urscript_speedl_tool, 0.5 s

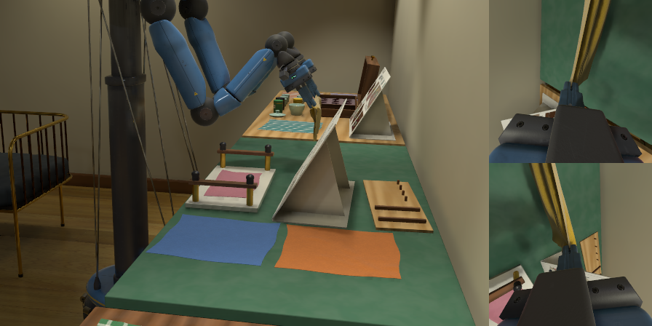R 229 313 1962, 55 83 -10, 82 -56 -15, 2. L 269 312 2183, 55 83 -10, -82 56 14, 2. Base. Camera 1338, 0 26 97, 100 -2 0

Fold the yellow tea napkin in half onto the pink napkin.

speedl(in_tool([-0.002, -0.026, -0.052, -0.16, 0.02, -0.01]), a=5) # right
rq_move(255) # right
speedl(in_tool([0.001, 0.026, -0.052, 0.16, -0.01, 0.00]), a=5) # left
rq_move(255) # left
set_base([0.000, 0.000, 0.000])
